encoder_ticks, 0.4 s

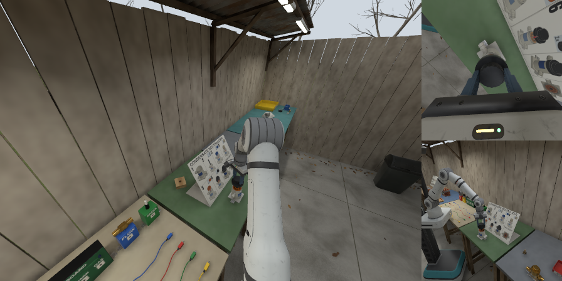R joints 18 37 96 0 46 -126, 598 -177 152, 0 0 -100, 95 30 0, 49. Torso joints 589. Base. Camera 12 129 795, 84 -20 -51, -23 -97 0
2254,2473,3145,2047,2574,620,49,589,0,0,2048

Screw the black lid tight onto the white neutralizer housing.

2255,2480,3148,2046,2562,579,41,589,0,0,2048
